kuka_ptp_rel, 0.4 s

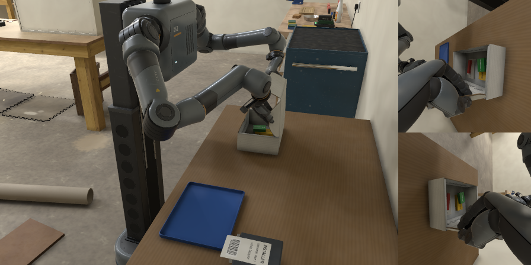R joints 31 46 -50 126 68 -60 -76, 455 15 174, 51 27 -81, -63 76 -14, 0, tips 15 37 122, 24 50 123, 6 58 125, -14 62 122. L joints -15 53 14 121 96 -83 -117, 430 335 175, 55 -18 -81, 48 87 14, 0, tips 16 -37 122, 24 -50 124, 6 -56 125, -14 -59 121. Torso joints 728. Base. Camera 660 -1161 741, -34 82 -47, 93 37 -2

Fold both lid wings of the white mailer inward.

R: PTP_REL {A1 -12.04, A2 -1.91, A3 1.88, A4 4.96, A5 -13.17, A6 9.49, A7 17.15}
R: GRIP(0.0)
R: SET_thumb({thumb_x 1.3, thumb_y 5.7, thumb_z -3.2})
R: SET_index({index_x -0.1, index_y -3.4, index_z -1.7})
R: SET_middle({middle_x 0.0, middle_y -3.8, middle_z -1.3})
R: SET_ring({ring_x -0.1, ring_y -1.1, ring_z -0.9})
L: PTP_REL {A1 -7.82, A2 -7.68, A3 5.01, A4 4.32, A5 2.10, A6 6.79, A7 11.60}
L: SET_ring({ring_x 0.4, ring_y 1.2, ring_z -0.8})
